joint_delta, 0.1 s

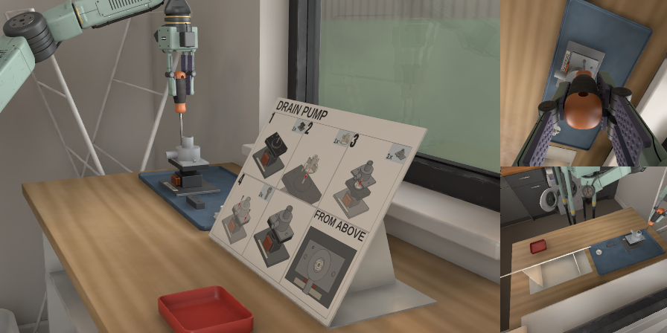R joints -49 120 81 69 64 107 -123, 774 90 250, 0 -1 -100, 99 12 0, 31. Torso joints 620. Base. Camera -20 -1272 403, 58 78 -22, 80 -60 0

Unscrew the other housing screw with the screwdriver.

R507479471498533520786470 B500500500
